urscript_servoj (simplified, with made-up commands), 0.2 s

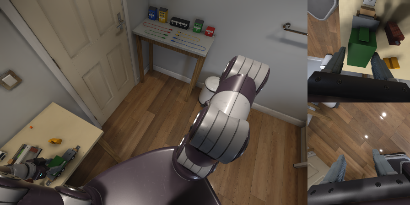R joints 55 0 72 90 9 1 -154, 257 -470 159, 17 -24 -96, -99 -2 -17, 64. L joints 51 27 73 59 43 34 -140, 335 396 78, 24 -31 -92, 78 63 -1, 62. Torso joints 870. Base. Camera 7 -26 883, 51 -21 -84, -38 -93 0
right: servoj([0.9652, -0.0052, 1.2570, 1.5725, 0.1549, 0.0242, -2.6873])
right: rq_move(82)
left: servoj([0.8977, 0.4698, 1.2693, 1.0326, 0.7420, 0.5998, -2.4507])
left: rq_move(87)
set_torso([0.870])
set_base([0.000, 0.000, 0.0000])

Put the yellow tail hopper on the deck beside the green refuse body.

right: servoj([0.9657, -0.0041, 1.2565, 1.5722, 0.1545, 0.0242, -2.6873])
left: servoj([0.8879, 0.3685, 1.2413, 1.1150, 0.6928, 0.6275, -2.3738])
set_base([0.000, 0.000, -0.0001])
